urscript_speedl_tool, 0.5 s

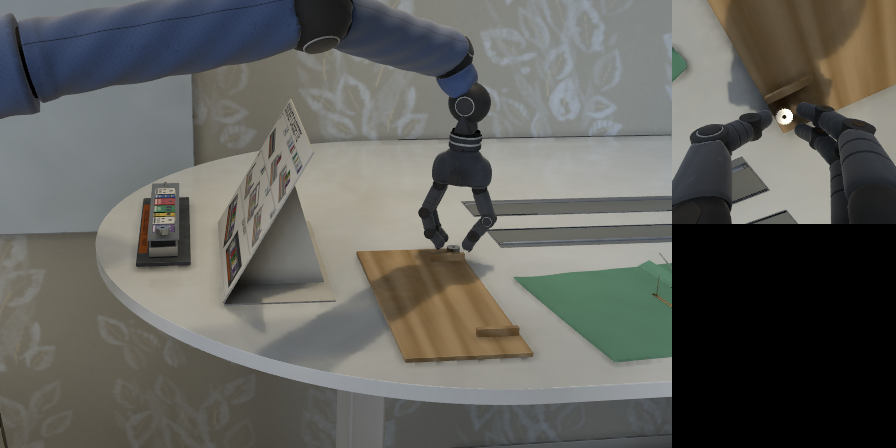R 239 637 1786, -4 100 2, -93 -5 36, 30, tips 0 -27 176, 15 25 178, -15 26 178. Base. Camera 1728, 1 32 95, 100 -2 0

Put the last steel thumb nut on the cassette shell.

speedl(in_tool([0.000, 0.000, 0.014, 0.00, 0.00, 0.00]), a=5)
rq_move(205)
set_thumb([0.000, 0.000, 0.000])
set_index([0.000, 0.000, 0.000])
set_middle([0.000, 0.000, 0.000])
set_base([0.000, 0.000, 0.000])
